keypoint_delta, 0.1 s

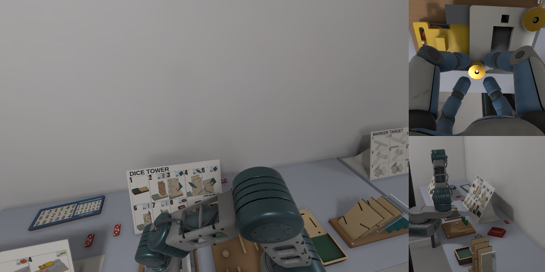R -122 691 149, 0 100 0, 85 0 -52, 35, tips 0 -27 157, 27 0 157, 0 27 157, -27 0 157. Base. Camera 778, 0 58 81, 100 0 0

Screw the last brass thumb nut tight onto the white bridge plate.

R500500500511500493488500507t500510500i489500500m500489500r511500500
